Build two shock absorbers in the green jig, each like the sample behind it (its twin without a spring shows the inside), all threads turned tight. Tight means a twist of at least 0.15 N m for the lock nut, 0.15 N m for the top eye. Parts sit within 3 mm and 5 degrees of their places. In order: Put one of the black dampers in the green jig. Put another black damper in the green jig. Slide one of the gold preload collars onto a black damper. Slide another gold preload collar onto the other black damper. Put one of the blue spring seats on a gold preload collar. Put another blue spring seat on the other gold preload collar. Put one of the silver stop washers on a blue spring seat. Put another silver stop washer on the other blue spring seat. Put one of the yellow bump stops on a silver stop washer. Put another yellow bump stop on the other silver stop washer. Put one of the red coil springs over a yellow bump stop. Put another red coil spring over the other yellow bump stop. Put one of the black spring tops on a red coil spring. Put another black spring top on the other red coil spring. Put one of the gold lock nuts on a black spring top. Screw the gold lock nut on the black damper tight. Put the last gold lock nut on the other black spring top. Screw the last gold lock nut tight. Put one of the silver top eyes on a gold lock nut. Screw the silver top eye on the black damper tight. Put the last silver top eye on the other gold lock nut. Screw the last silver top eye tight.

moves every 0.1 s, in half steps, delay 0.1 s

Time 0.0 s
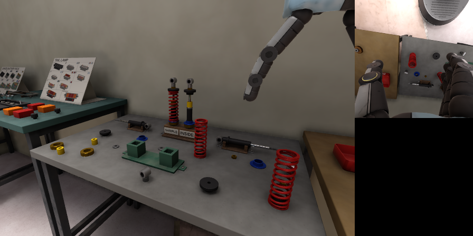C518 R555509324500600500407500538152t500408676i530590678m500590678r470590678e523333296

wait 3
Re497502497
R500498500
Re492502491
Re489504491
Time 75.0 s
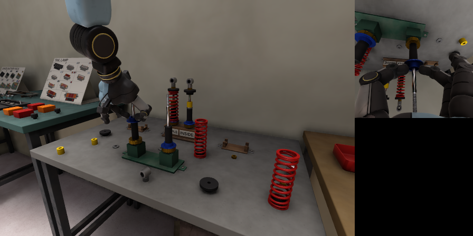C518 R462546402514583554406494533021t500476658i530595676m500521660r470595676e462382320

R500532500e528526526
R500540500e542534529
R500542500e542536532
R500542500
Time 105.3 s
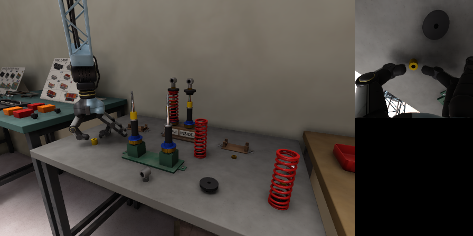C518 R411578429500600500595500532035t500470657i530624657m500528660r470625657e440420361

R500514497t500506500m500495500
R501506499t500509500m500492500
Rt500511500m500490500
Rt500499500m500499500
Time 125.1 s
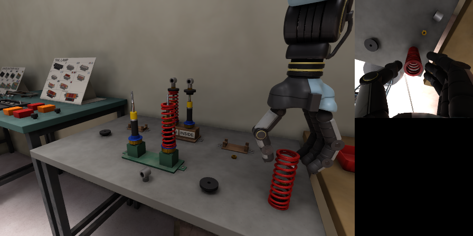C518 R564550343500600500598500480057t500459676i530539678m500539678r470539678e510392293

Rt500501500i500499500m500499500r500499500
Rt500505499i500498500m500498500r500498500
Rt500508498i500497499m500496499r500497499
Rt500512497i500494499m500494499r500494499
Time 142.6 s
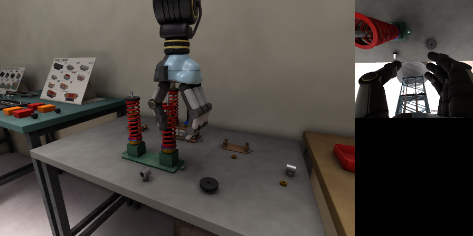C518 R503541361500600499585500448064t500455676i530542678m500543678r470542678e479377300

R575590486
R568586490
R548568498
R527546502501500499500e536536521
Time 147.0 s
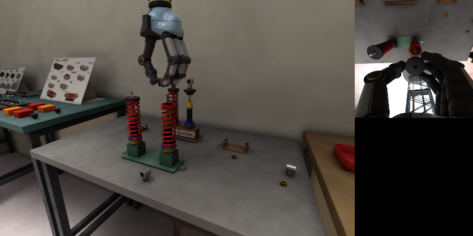C518 R489510384500600500585500447045t500469675i530525676m500537679r470525677e466370296

hold
R508510512497500497500
R515520522494500494500
R514528523494500494500
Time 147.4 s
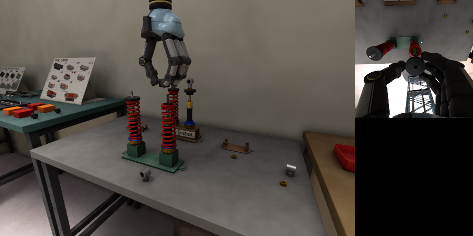C518 R490511386501600499585498447045t500469675i530525676m500537679r470525677e466371297

R507530513
R501524504499500499500
R500520500
R500516500
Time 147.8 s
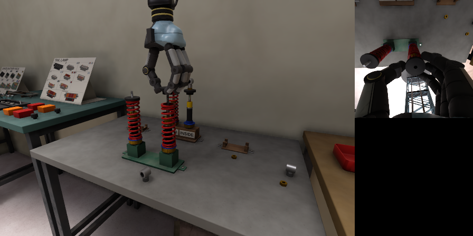C518 R492517388503600496585495447045t500469675i530525676m500537679r470525677e469375304

R501516499
R500520500
R500524500
R500524500
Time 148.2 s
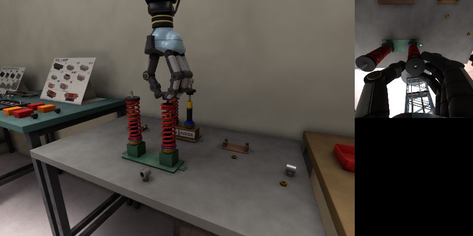C518 R492521388503600496585495447045t500469675i530525676m500537679r470525677e470376306

R500522500
R499520499e511508509
R499518499
R501510499
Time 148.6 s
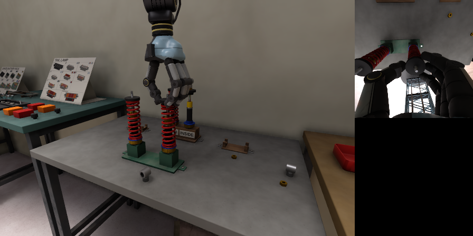C518 R492526388503600496585495447045t500469675i530525676m500537679r470525677e471378309

Rt500507499m500485497
R500500500
hold
Rm500486497
Rm500488497
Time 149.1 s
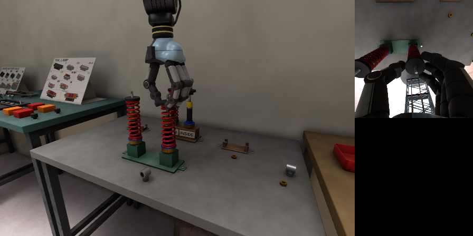C518 R492527388503600496585495447045t500468676i530525676m500537679r470525677e472378309

R500500500500498500500t500504499m500494499
R500500500500496500500t500500499m500499500
R500500500500496500500t500499500i500501500m500501500r500501500
Rt500499500
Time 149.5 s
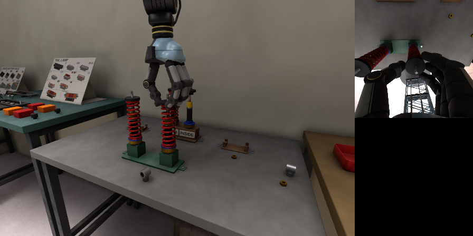C518 R492527388503600496586495449047t500467676i530525676m500538679r470525677e472378309

R500490500t500499500i500502500r500502500
R500474500500504500500t500498500i500502500m500501500r500502500
R500452500t500494500i500506500m500504500r500506500
R500434500t500491500i500511501m500508499r500512501
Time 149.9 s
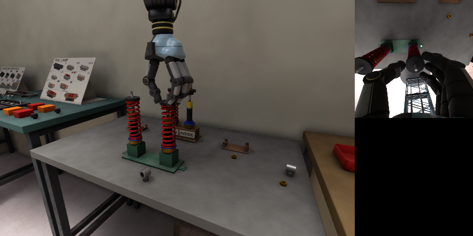C518 R492523388503600496585495448050t500466676i530527676m500539679r470527677e471377308

R500432500500502500500t500491500i500512501m500507499r500512501
R500444500t500494500i500509501m500503499r500509501
R500466500i500505501m500499500
Rm500497500
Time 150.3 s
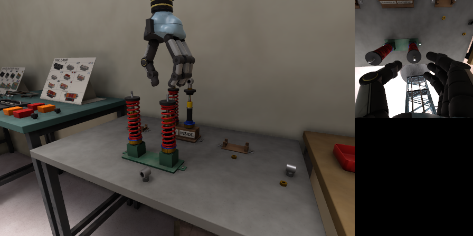C518 R492510388503600497585495447065t500457676i530539677m500546678r470540678e467373301

Rm500497500
Ri500501500m500497500r500501500
hold
Rt500497501i500505501m500501501r500505501
Rt500486504i500520502m500514503r500520502
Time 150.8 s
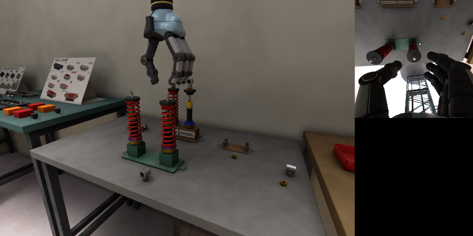C518 R492510388503600496585495447062t500457676i530541678m500542678r470541678e466372300

Rt500468504i500555496m500531503r500551497
Rt500456500i500561490m500540500r500569485
Rt500463497i500559478m500535497
Rt500476495i500529485r500528486
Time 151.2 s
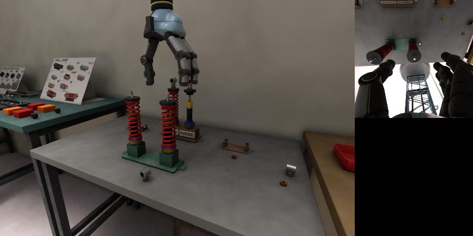C518 R492510388503600496585495447117t500430681i530589678m500570682r470588677e466372300

Rt500490497i500516489r500515488
Ri500509493m500502499r500511491
Rt500499499
R503496500t500503500m500497500
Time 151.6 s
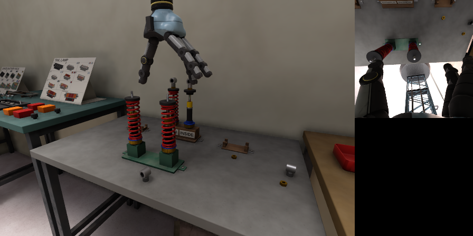C518 R492510388503600496585495447152t500407676i530621660m500590678r470621660e466372300

R503490500t500507500m500493500
R507490502t500509500m500491500
R513496502t500510499m500490499
R520504503t500509499m500490499
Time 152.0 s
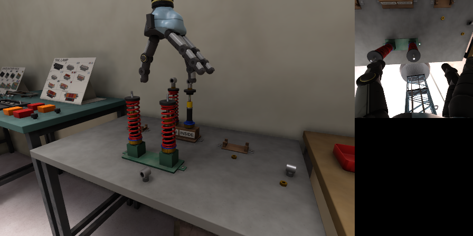C518 R492508388503600496585495447146t500414677i530625657m500583679r470625657e466372300

R528514504t500508499m500490499
R535524505t500507500m500490500e529514513
R542532507t500507500m500489500
R546538508t500507500m500489501
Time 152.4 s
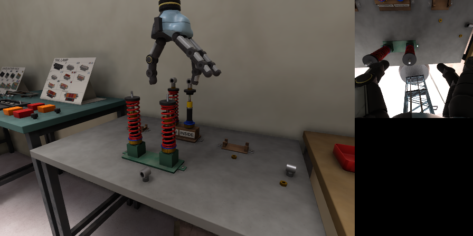C518 R498511389503600496585495447123t500424676i530625657m500570678r470625657e470374302

R549542508t500507499m500488500
R549544508503500500500t500508500m500488500
R549544508t500508500m500488500
R548544507t500509500m500489498
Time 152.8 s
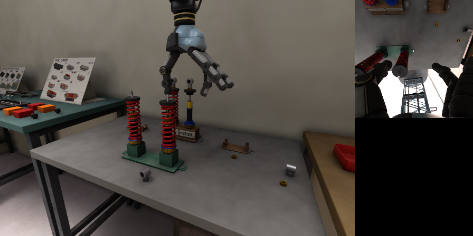C518 R508520391503600497585496447101t500432676i530625657m500556678r470625657e478379307

R548546507501500501500t500509500m500489493
R548548507t500509500m500489488
R548546507503500500500t500509500m500489485
R546546508t500509500m500490489
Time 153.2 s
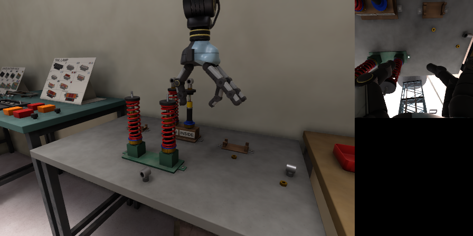C518 R519530393501600497585497447076t500442676i530625657m500541671r470625657e486386313

R546546508t500510496m500490494e541536517
R545548507t500511491m500490498e542538515
R545548507503500500500t500511486m500494499e538536517
R545548507t500511485m500494500
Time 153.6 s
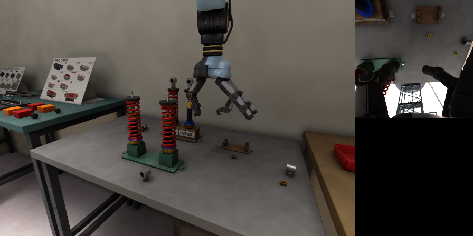C518 R529540395501600498585498447052t500454673i530625657m500529661r470625657e494394317

R545550507503502500500t500510490m500497500
R544552508t500508495
R541550508501500501500t500507499
R541550508t500506500
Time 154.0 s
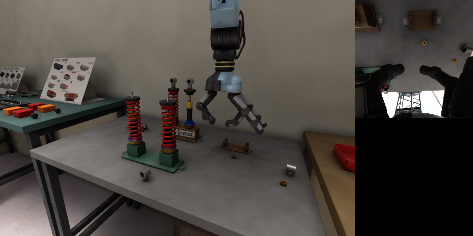C518 R539551396501600499584499446033t500467658i530625657m500523660r470625657e502403321

R541552505t500505501
R538552505t500503500m500498499
R535550505503500500500t500504498i500498502m500493497r500496504
R528546504t500502500i500500499m500499500r500500501e528538506
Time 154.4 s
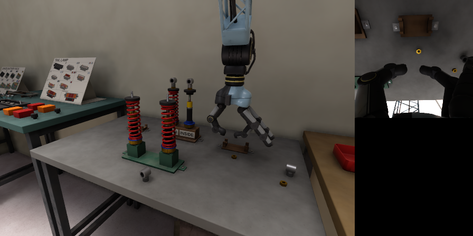C518 R547562398500600499585500447027t500473658i530625657m500523660r470625657e509412325

R523538503t500502499i500499500m500497499r500499501e522532506
R514528503t500501501i500501499m500504502r500501499e514522506
R507520502i500503497m500503501r500502498
R503512500i500503497
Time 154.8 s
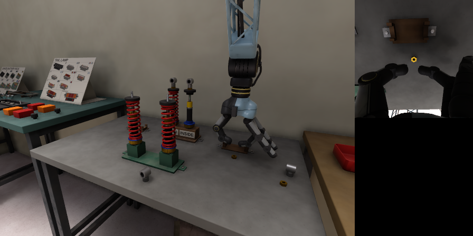C518 R553571399499600500585500447022t500475657i530620661m500520659r470622659e514420327

R501506499i500505496
hold
Ri500505496
Ri500504496
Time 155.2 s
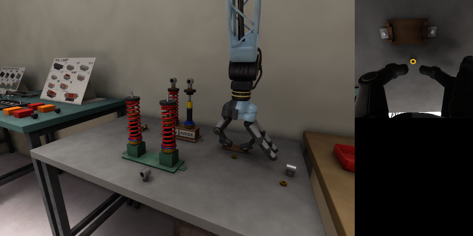C518 R553573399500600500585500447024t500475658i530622660m500523660r470623659e515421328

Ri500502498
hold
R497500500
hold
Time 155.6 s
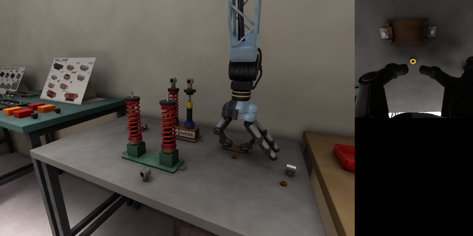C518 R553572399500600500585500447024t500475658i530625657m500523660r470623659e515421328

hold
hold
R500520500500502500500
R500540500
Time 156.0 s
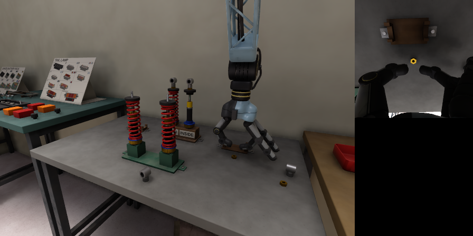C518 R553573399500600500585500447024t500475658i530625656m500523660r470623659e515421328

R500546500
R499534501t500502500m500498500r500502498
R497520500t500505500m500495500
R500508500
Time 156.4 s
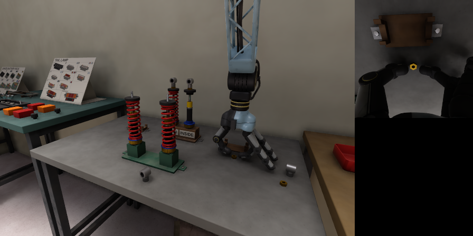C518 R553581399500600500584500446023t500476658i530625656m500522660r470622659e516426331

Rt500504500m500495500
Rt500503500m500495500
Rt500503500m500495500
Rt500504500m500495500
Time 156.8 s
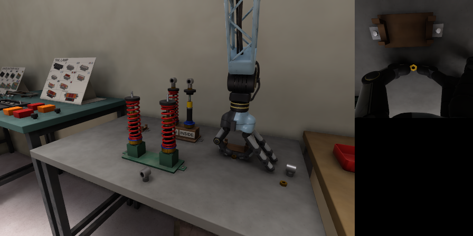C518 R553582399500600500584500446012t500480658i530625656m500516660r470622660e516427331

Rt500504500m500495500
Rt500501498i500499501m500496498
Rt500502497i500495504m500495496r500500499
R500500500t500504497i500494505m500493496r500499501
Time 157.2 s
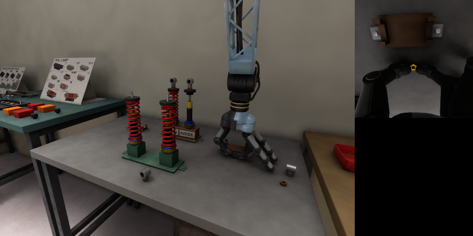C518 R553582399500600500584500446009t500481659i530625657m500514661r470622660e516427331

R500492500i500493505r500499501
R497480500500496500500t500506498i500493505m500493497r500499500
R493464498500490500500t500506497i500494505m500492496r500499501
R479442495500478500500i500496504m500491496r500498502e491456473
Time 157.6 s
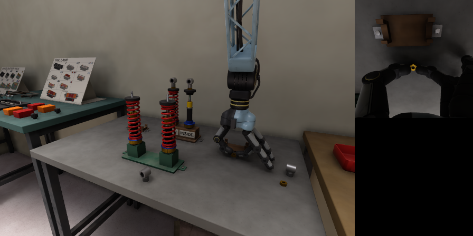C518 R552579399500600500585500448009t500481658i530616663m500514660r470618663e516425330

R463422493500462500500t500506496i500495504m500490495r500494504e485440461
R448406489500446500500t500507496m500489494r500497502e479428454
R435400487499434501500i500498501m500488494r500497502e476424448
R430402487499428501500t500508496i500497502r500494504e476430446
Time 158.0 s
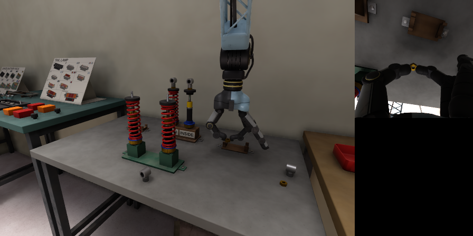C518 R543562397500600501597500478009t500481658i530611668m500514660r470614666e512413323

R430408487499426501500i500496502m500487493e477438444
R430414487499426501500e479444446
R428416485499426501500t500509495i500495503m500486492r500495503e480448447
R424418484499424501500t500510494i500495503m500485491r500495503e479452449
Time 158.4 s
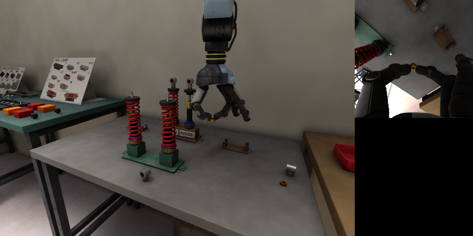C518 R528542394501600501595499532009t500481659i530607670m500514660r470608669e506398311

R420420485499424501500i500494503m500484491r500495503e474454450
R414420485499428501500t500511494i500495503r500495503e470456451
R410422484499432501500t500511493i500495502m500483490r500496502e469458453
R414432482499444501500t500512493i500496502m500482490r500496502e468464461
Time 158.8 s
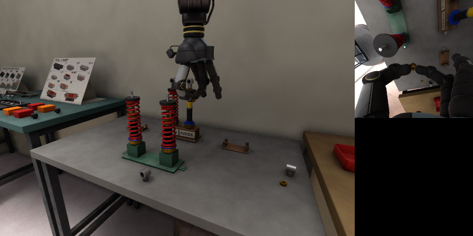C518 R510524391501600501563499577009t500481659i530601674m500514660r470603673e500387300

R425450485499456501500
R446476490497472503500i500497501r500496502
R466496493497486503500
R484504498499494501500
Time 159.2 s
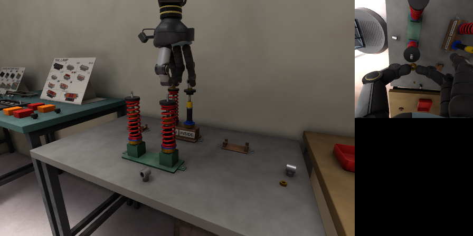C518 R496516388501600500539499592009t500481659i530596675m500513661r470598675e493380293

Ri500499501m500482489r500497501
hold
hold
hold
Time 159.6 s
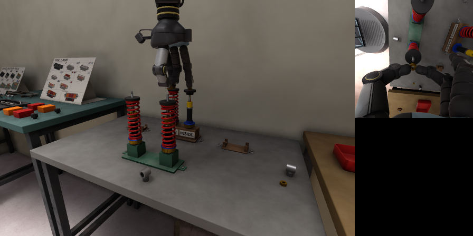C518 R495516387501600500537500593009t500481659i530595676m500513661r470595676e493380293

R494510503
R489520503500500503500
R491520503
R497514500
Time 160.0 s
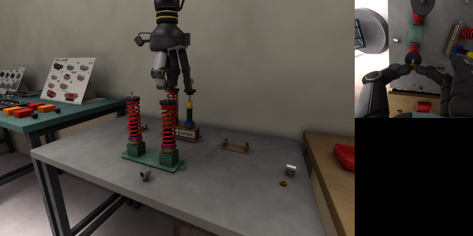C518 R493519388499600500537500593009t500481659i530595677m500513661r470595676e494381294

R499512499
R500514500
R500514500
R500514500
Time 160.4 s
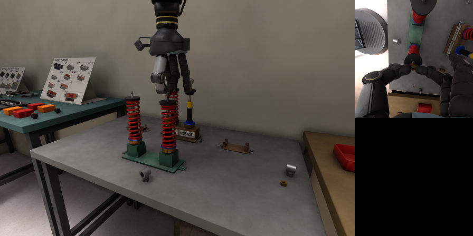C518 R493522388499600500537500593009t500481659i530595677m500513661r470595676e495382296

R500512500
R500512500
hold
R500502500
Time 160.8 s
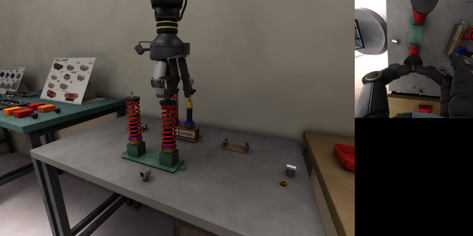C518 R493524388499600500537500593009t500481659i530595677m500514661r470595676e495383297

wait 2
R501502501500542500500e486494505
R503502500500582500500
R501502499500598500500
R501502499500600500500e459484515
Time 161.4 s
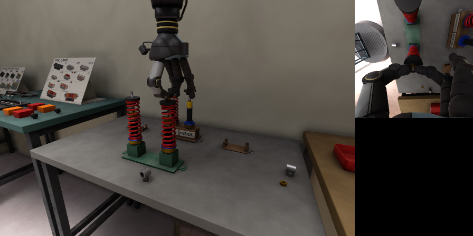C518 R493524388499600500562501578009t500481659i530595677m500514661r470595676e492382299

R501502499500600500500
R503502497499598499500e463488513
R500502497499596499500
R500502497501596499500
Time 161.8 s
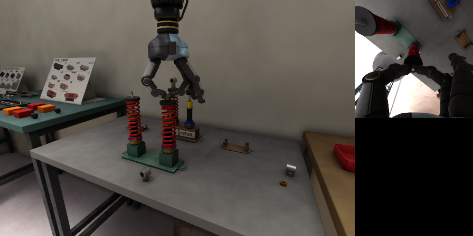C518 R494524388499600500599501515009t500481659i530595677m500514661r470595676e483379302

R500502497501594499500
R500502497500592500500e470494512
R500502497500594500500
R500502497499594499500
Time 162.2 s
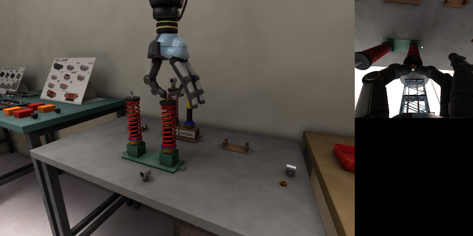C518 R493524387499600501585501447009t500481659i530595677m500514661r470595676e475377304

R499502499499592499500e471498513
R499502499500592500500
R500502497500590500500
R499502499499568499500
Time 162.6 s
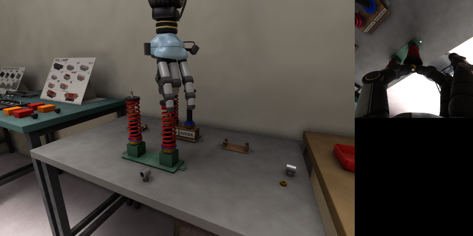C518 R493524387499600501530501405009t500481659i530595677m500514661r470595676e469376306

R497502500499540499500
R499502499500524500500
R500502497499522501500
R500502500499522501500
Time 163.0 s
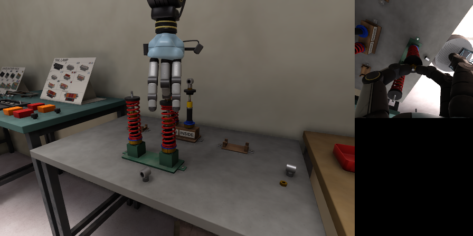C518 R493524387500600501493501400009t500481659i530595677m500514661r470595676e465375308

R500504500500522500500
R499504499500522500500e481500509
R499504499499522499500e464502517
R499504499499522499500t500510494m500485491e453502523
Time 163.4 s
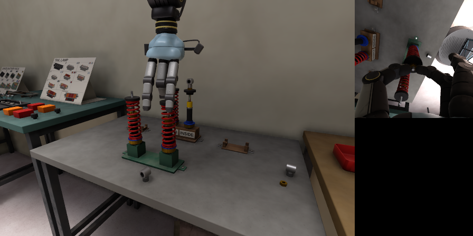C518 R493524387499600501476501403009t500481659i530595677m500514661r470595676e462375309

R499504499499522501500t500504498m500494497e448504527
R501504499499522501500t500499500m500500501e447506528
R500504500499522499500m500501500e444508528
R500504500499522499500t500499500e443510530
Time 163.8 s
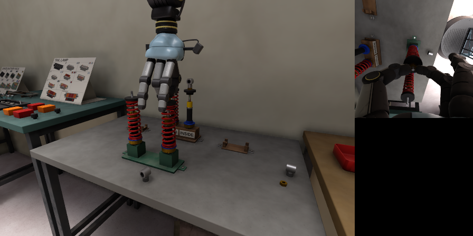C518 R493524387499600500460500409009t500481659i530595677m500514661r470595676e452376314

R500502500499522499500t500499500m500502500e443512530
R500502500500522500500t500497500m500504500e443514530
R500502500500522500500t500493500i500509496m500509500r500509496e441516531
R500500500499522499500t500493500i500517491m500507500r500519490e441520531
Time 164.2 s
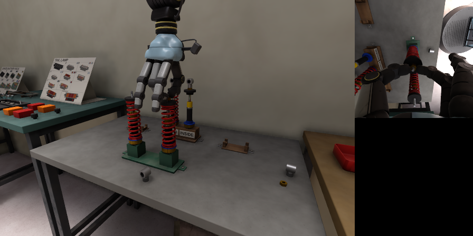C518 R493525387499600500444500417013t500479658i530595677m500516661r470595676e440378320

R500500500499520499500i500523486m500504499r500522486e444522528
R500500500500514500500t500500499i500519487r500518487
Rt500502500
R503500500t500503500i500507494r500508494
